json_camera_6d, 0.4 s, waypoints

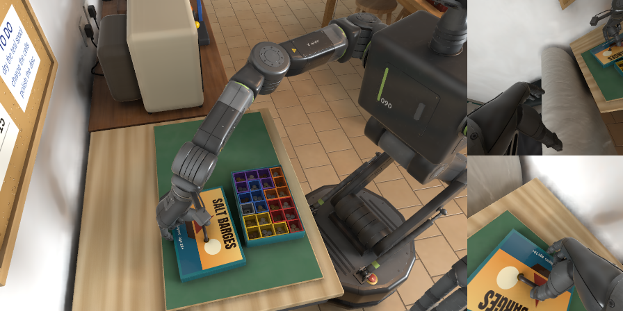R -110 178 799, 29 56 78, -92 40 6, 55, tips 15 -1 125, 15 94 126, 7 44 67, -10 40 60, -21 40 54. L 304 193 470, 0 66 76, 87 -38 32, 96, tips 15 12 123, 21 -106 124, 4 -106 125, -13 -107 122, -28 -104 102. Base. Camera 765, 0 -65 -76
{"right": {"position": [-0.110, 0.178, 0.799], "rotation": [0.273, 0.730, -0.627, -0.916, 0.396, 0.062], "gripper": 0.055, "thumb": [0.015, -0.001, 0.125], "index": [0.015, 0.094, 0.126], "middle": [0.007, 0.044, 0.067], "ring": [-0.010, 0.040, 0.060], "little": [-0.021, 0.040, 0.054]}, "left": {"position": [0.304, 0.193, 0.470], "rotation": [-0.495, -0.655, 0.571, 0.869, -0.377, 0.321], "gripper": 0.096, "thumb": [0.015, 0.012, 0.123], "index": [0.021, -0.106, 0.124], "middle": [0.004, -0.106, 0.125], "ring": [-0.013, -0.107, 0.122], "little": [-0.028, -0.104, 0.102]}, "base": [0.000, 0.000, 0.000]}

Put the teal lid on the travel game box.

{"right": {"position": [-0.109, 0.162, 0.781], "rotation": [0.272, 0.729, -0.627, -0.916, 0.396, 0.063], "gripper": 0.040, "thumb": [0.015, 0.006, 0.125], "index": [0.015, 0.087, 0.127], "middle": [0.007, 0.044, 0.063], "ring": [-0.010, 0.041, 0.057], "little": [-0.021, 0.041, 0.051]}, "left": {"position": [0.304, 0.193, 0.470], "rotation": [-0.495, -0.655, 0.571, 0.869, -0.377, 0.321], "gripper": 0.096, "thumb": [0.015, 0.012, 0.123], "index": [0.021, -0.106, 0.124], "middle": [0.004, -0.106, 0.125], "ring": [-0.013, -0.107, 0.122], "little": [-0.028, -0.104, 0.102]}, "base": [0.000, 0.000, 0.000]}
